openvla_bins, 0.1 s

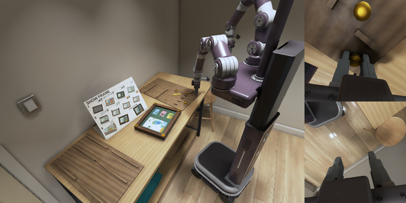R 596 -375 1329, 8 79 60, -48 -50 72, 50. L 395 -82 1462, 9 79 60, 21 -61 77, 24. Base. Camera 870, -9 -80 -60

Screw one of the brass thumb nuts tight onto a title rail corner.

128 128 128 128 128 128 137 127 125 125 128 128 128 43 128 128 128
